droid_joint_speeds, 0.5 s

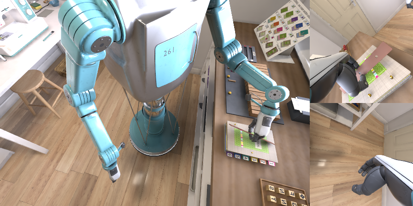R joints -22 18 7 79 2 -48 7, 145 -444 619, -51 -21 -84, 86 -24 -46, 40, tips 15 19 125, 21 74 125, 4 75 126. L joints 29 14 -19 71 47 -64 -51, 516 157 805, 2 1 -100, -55 84 0, 0, tips 18 -35 106, 19 -55 107, 6 -45 64. Torso joints 382. Base. Camera 396 -347 1464, -41 37 -84, 67 74 0

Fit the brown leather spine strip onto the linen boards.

[0.00, 0.00, 0.00, 0.00, 0.00, 0.00, 0.00, 0.58, 0.000, 0.000, 0.000, 0.000, 0.000, 0.000, 0.000, 0.000, 0.000, 0.14, -0.08, -0.01, -0.36, 0.06, 0.12, -0.17, 1.00, 0.000, 0.002, 0.001, 0.000, -0.003, 0.002, 0.000, 0.000, 0.000, 0.000, 0.000, 0.000, 0.000]
